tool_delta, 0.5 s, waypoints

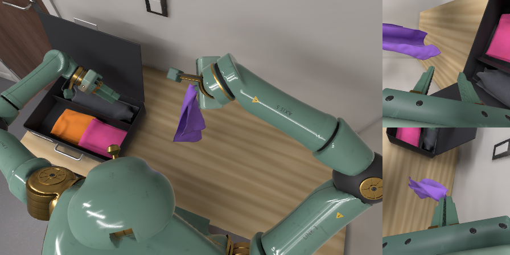R 31 556 372, -19 84 50, -7 -52 85, 3. L -271 817 489, 76 57 -30, -53 82 21, 50. Base. Camera 1838, 2 91 41, 100 -2 0

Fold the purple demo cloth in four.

R564519518495502479497 L500500500 B500500500
